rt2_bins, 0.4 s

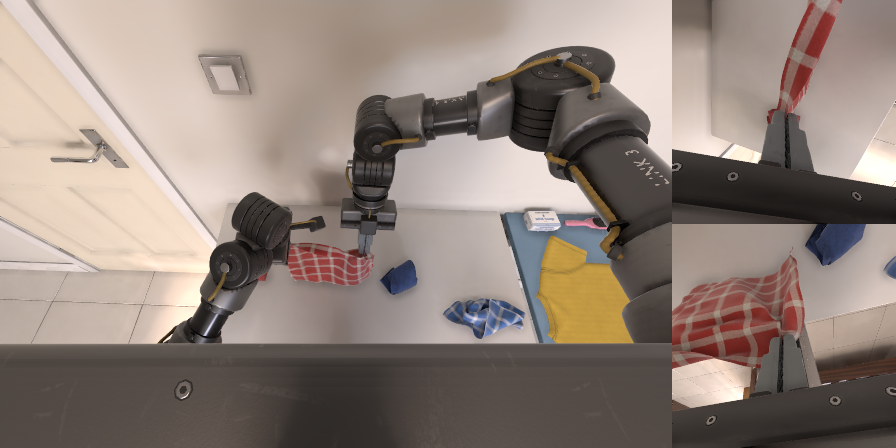R 406 -64 1014, -34 2 -94, -5 -100 0, 2. L 414 116 1008, 26 -1 -97, -97 5 -26, 2. Base. Head 0 60. Camera 117 0 1620, 50 0 -87, 0 -100 0

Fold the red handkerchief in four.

0 140 127 116 128 122 129 255 140 127 117 127 127 128 255 128 128 128 128 128
